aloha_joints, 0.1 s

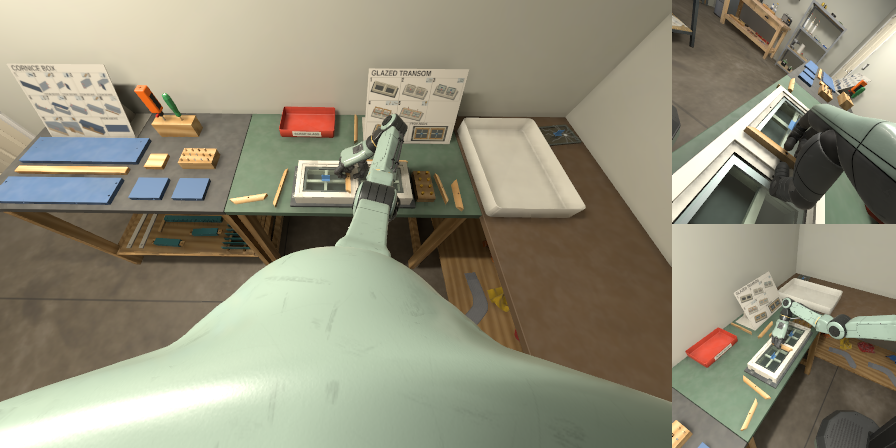R joints 17 51 39 39 -103 -105, 703 -56 57, -1 7 -100, -6 100 7, 11, tips 22 35 128, 23 78 130, 8 52 90, -13 48 80. Torso joints 667. Base. Head 0 62. Camera 95 0 788, 47 0 -88, 0 -100 0
[0.289, 0.885, 0.687, 0.688, -1.802, -1.832, 0.10, 0.022, 0.035, 0.128, 0.023, 0.078, 0.130, 0.008, 0.052, 0.090, -0.013, 0.048, 0.080, 0.667, 0.000, 0.000, 0.000, 0.001, 1.081]

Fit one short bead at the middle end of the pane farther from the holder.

[0.286, 0.879, 0.706, 0.671, -1.802, -1.828, 0.10, 0.022, 0.034, 0.128, 0.023, 0.078, 0.130, 0.008, 0.052, 0.089, -0.013, 0.049, 0.079, 0.667, 0.000, 0.000, 0.000, 0.000, 1.081]
